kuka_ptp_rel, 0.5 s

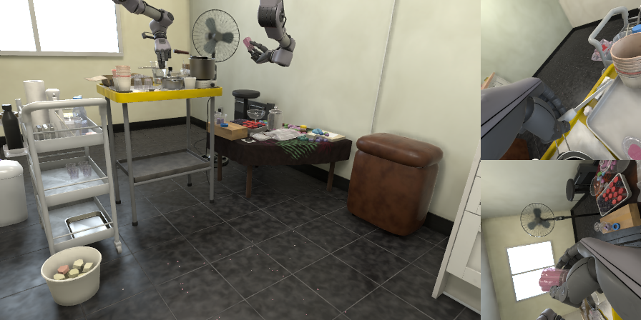R joints 6 -2 68 99 -72 28, 437 15 1001, -14 85 51, 74 43 -52, 31, tips 15 24 124, 23 70 125, 5 71 125, -12 43 55, -28 40 51. L joints -24 40 104 67 -97 -131, 178 404 882, 6 -3 -100, 73 69 2, 10, tips 16 -32 124, 21 -57 124, 5 -57 124, -12 -43 56, -28 -40 51. Torso joints 637. Base. Camera -1210 -704 1009, 85 39 -34, 43 -90 4

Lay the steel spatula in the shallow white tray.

R: PTP_REL {A1 1.85, A2 0.88, A3 0.09, A4 -8.01, A5 -5.07, A6 19.70}
R: GRIP(16.8)
L: PTP_REL {A1 -0.56, A2 0.09, A3 -2.62, A4 -0.50, A5 -0.10, A6 -3.25}
L: GRIP(0.0)
